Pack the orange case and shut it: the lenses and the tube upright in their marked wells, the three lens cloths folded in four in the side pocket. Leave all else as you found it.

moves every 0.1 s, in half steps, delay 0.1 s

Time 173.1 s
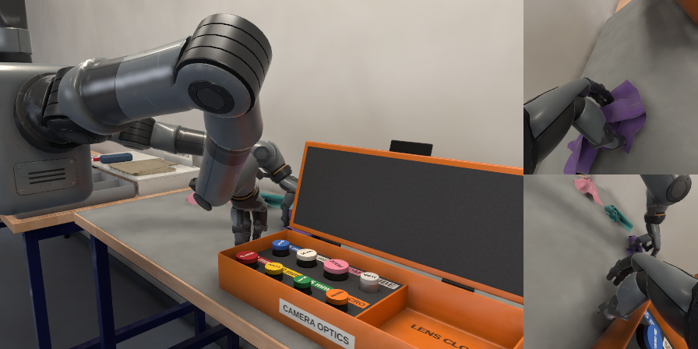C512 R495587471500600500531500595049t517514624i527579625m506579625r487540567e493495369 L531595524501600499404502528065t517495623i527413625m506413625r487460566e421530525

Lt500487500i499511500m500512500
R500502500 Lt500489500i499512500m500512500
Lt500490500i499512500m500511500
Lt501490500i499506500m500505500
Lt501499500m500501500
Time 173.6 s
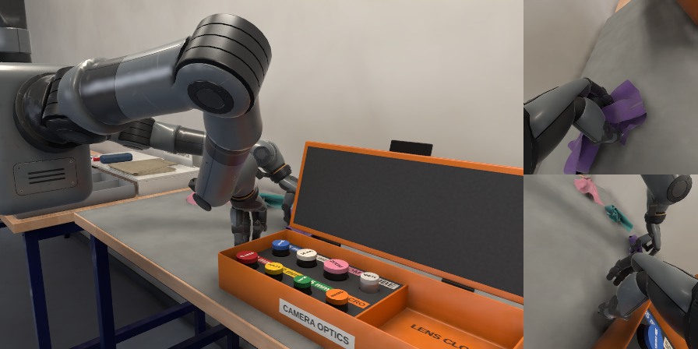C512 R495587471500600500531500595049t517514624i527579625m506579625r487540567e493495369 L531595524501600499404501528035t516483624i525432625m506432625r487460566e421530525

Lt502485497i499508498m500507498r500500499
Lt503472493i499515496m500514495r500500497
Lt504463488i498519494m500518493
Li499514495m500514495r500500497
Lt501488496i499508498m500507499r500500497
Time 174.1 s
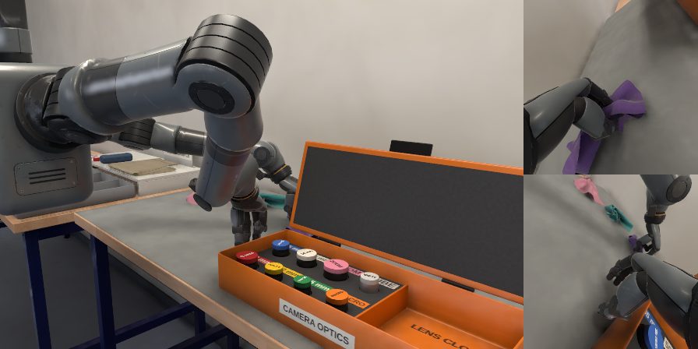C512 R495588471500600500531500595049t517514624i527579625m506579625r487540567e493495369 L531596524501600499404502528000t518461619i524444622m506445620r487460564e421530525

Lt500495499i500506499m500503500
Lt500499501i500505500m500501501r500500497
Lt499501501i500504500m500501501r500500497
Lt499502501i500503500m500501501
Lt499503501i500502500m500501501r500499498
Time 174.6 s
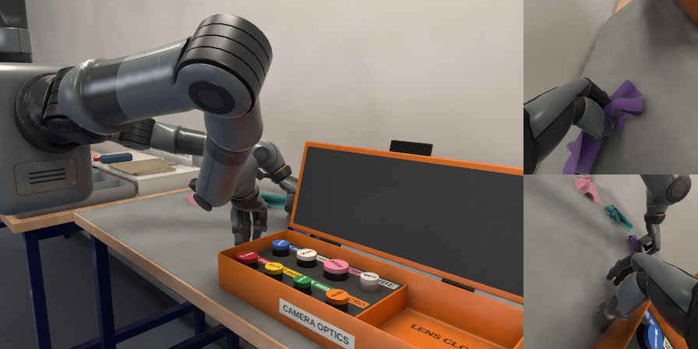C512 R495588471500600500531500595049t517514624i527579625m506579625r487540567e493495369 L531596524502600499404502528001t518463621i524446624m506446623r487460559e421530525

Lt499503501
Lt500503501m500500501r500499501
Lt500503501r500500503
Lt500499500i500502500m500501500r500500504
Lt501488497i499507498m500507497r500500502
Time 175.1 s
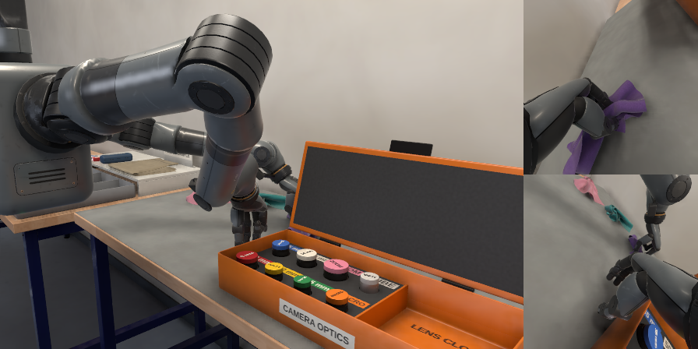C512 R495588471500600500531500595049t517514624i527579625m506579625r487540567e493495369 L531595524502600499404502528002t518465622i524447624m506446624r487459560e421530525

Lt502476490i499513494m500512493r500500499
Lt503470486i499517492m500515491r500500497
hold
Lt504471486m500514492r500499498
Lt504470486i498519492m500515492r500499498
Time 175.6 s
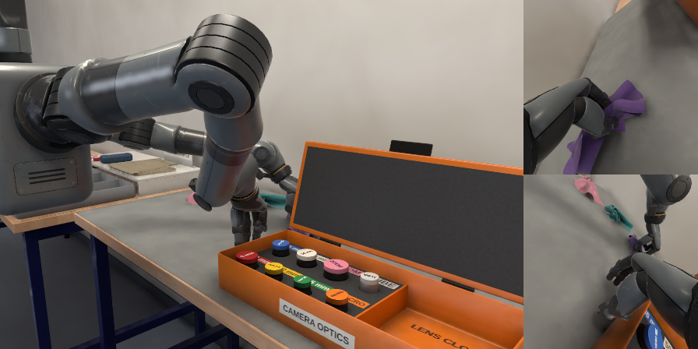C512 R495588471500600500531500595049t517514624i527579625m506579625r487540567e493495369 L531595524502600499404502528000t518463622i524447624m506448623r487458559e421530525

hold
Lt504470485i498520491
Lt504468485i498520491m500516491r500499499
hold
L498498501i498520491m500516491
L494492502t504467484i498521491m500517491
L485488503m500517490
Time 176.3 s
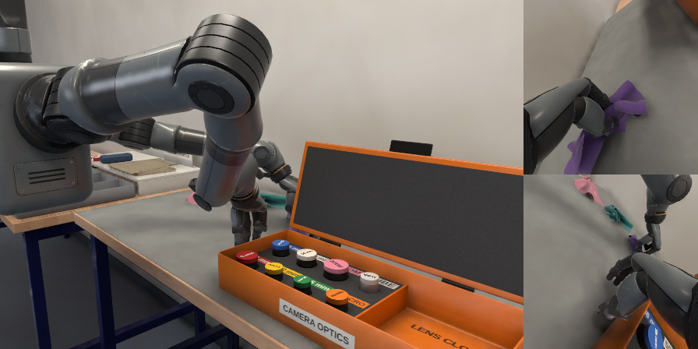C512 R495588471500600500531500595049t517514624i527579625m506579625r487540567e493495369 L531595524502600499404502528000t517463623i524448625m506450624r486457556e420530527

L475486502t504466483i498522490
L464490504m500517490
L456494505
L449498506500502500500
L447500506t505465483e446504549
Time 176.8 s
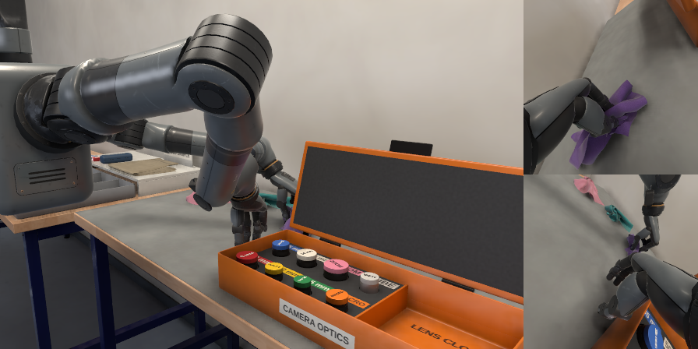C512 R495588471500600500531500595049t517514624i527579625m506579625r487540567e493495369 L522593525502600500404502528000t517464623i524449625m506451624r486457556e409533539

L447500506
L448500507
L448500507500502500500
L448500507
L448500507
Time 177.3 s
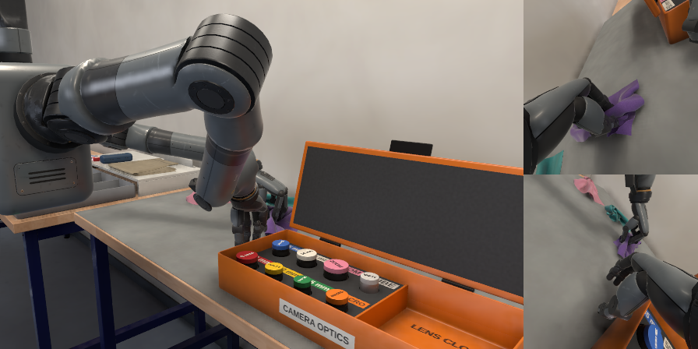C512 R495588471500600500531500595049t517514624i527579625m506579625r487540567e493495369 L509593527502600500404502529000t517464623i524449625m506451624r486457556e398534548

L448500507
L449500506500502500500
L447500506
L448500507
L449500506
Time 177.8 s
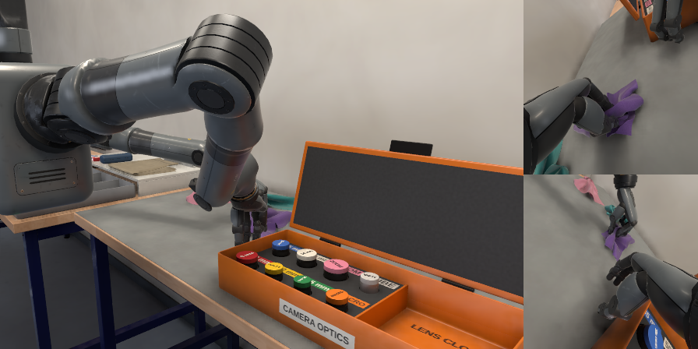C512 R495588471500600500531500595049t517514624i527579625m506579625r487540567e493495369 L494593528502600500405502530000t517464623i524449625m506451624r486457556e381535555

L452500507498502501500e456490516
L458500505e464488514
L469502503
L478500502
L487498501
